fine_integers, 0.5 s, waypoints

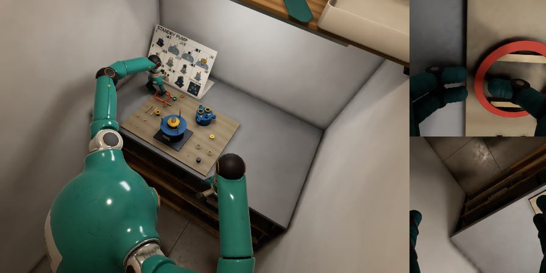R 325 -180 358, 0 0 -100, 0 100 0, 126, tips 0 -75 146, 12 74 147, -12 74 147. L 456 649 17, 1 -1 -100, 50 -87 1, 20, tips 0 19 129, 12 -18 131, -12 -18 131. Base. Camera 72 -377 1145, 36 45 -82, 87 -49 11
32523,-18034,35849,1,31414,6,12610,0,-7488,14559,1151,7362,14674,-1152,7362,14674,45642,64906,1701,30253,8134,85,1975,0,1887,12915,1152,-1821,13083,-1151,-1774,13107,0,0,0

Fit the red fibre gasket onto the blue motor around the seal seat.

32511,-18034,35841,1,31415,6,12610,0,-7487,14560,1152,7360,14675,-1151,7360,14675,45593,65012,1689,30260,8149,91,758,0,1272,12960,1152,-1161,13038,-1152,-985,13065,-5,2,-1
